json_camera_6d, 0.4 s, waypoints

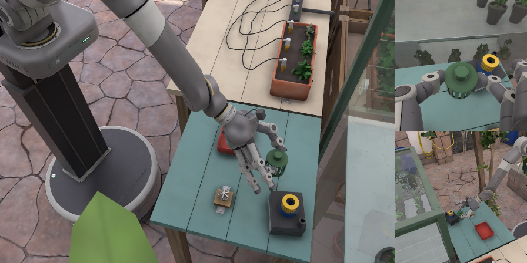R 215 74 922, 75 63 20, -46 71 -52, 51, tips 0 -39 175, 30 98 176, 0 36 178, -30 98 176. Camera 947, -5 -60 -80
{"arm": {"position": [0.215, 0.074, 0.922], "rotation": [0.471, -0.301, -0.829, -0.465, 0.714, -0.523], "gripper": 0.051, "thumb": [0.000, -0.039, 0.175], "index": [0.030, 0.098, 0.176], "middle": [0.000, 0.036, 0.178], "ring": [-0.030, 0.098, 0.176]}}

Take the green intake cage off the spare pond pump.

{"arm": {"position": [0.211, 0.094, 0.999], "rotation": [0.476, -0.320, -0.819, -0.437, 0.722, -0.536], "gripper": 0.036, "thumb": [0.000, -0.006, 0.164], "index": [0.030, 0.098, 0.176], "middle": [0.000, -0.014, 0.156], "ring": [-0.030, 0.098, 0.176]}}
